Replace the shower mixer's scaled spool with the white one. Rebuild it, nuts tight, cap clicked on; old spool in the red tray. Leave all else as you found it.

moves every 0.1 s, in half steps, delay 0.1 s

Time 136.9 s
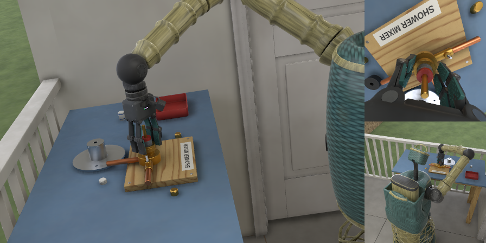C523 R454653582500600500434500425054e536557661

R500500500500500500460
R500500500500500500460
hold
hold
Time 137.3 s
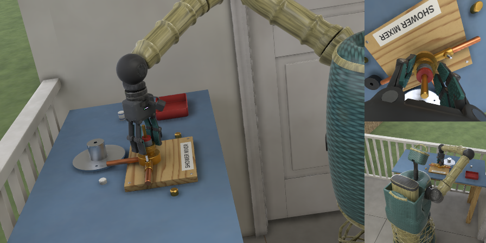C523 R453653582500600500434500425053e536557661

R502500499500500500460
R499500496500500500490
R499500496498500501490
R499500496498492501490
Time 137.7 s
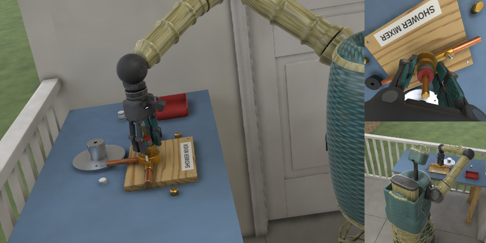C523 R454653582500600500434500425046e536557661

R499498496500454500500
R499496496500416500500
R499494496500396500500
R499494496500392500500
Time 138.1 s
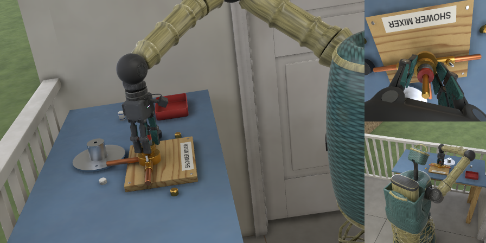C523 R454653582500600500479501402046e535563665

R499494496498392501500
R499494496498392501500
R499494496498390501500
R499494496498390501500
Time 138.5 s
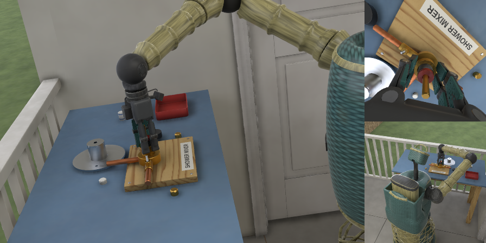C523 R454653582500600501556500417046e532572670

R499494498498392501500
R499494498498392501500
R499494498500392500500
R499494498500392500500e490540514
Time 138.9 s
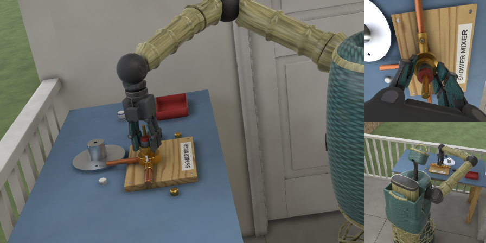C523 R454653582500600501598500482046e530579674

R499494498498392501500
R499494498498392501500
R499494498500392500500
R499494498500392500500
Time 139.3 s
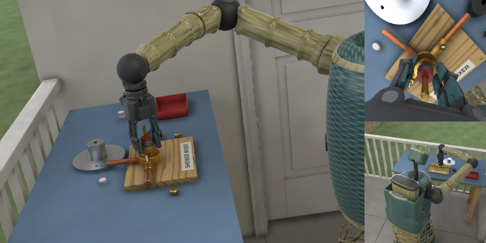C523 R454653582500600500581500558046e528587676

R499494498500392500500
R499494498500394500500
R499494498500394500500
R500500500500392500500e491532505
